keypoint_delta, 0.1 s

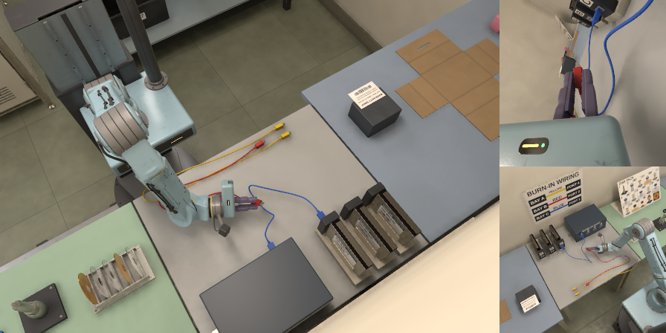R -25 1038 401, 100 4 7, 1 79 -61, 11. Base. Camera 1981, -3 89 45, 100 3 0

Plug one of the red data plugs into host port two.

R493498481501500469499485486
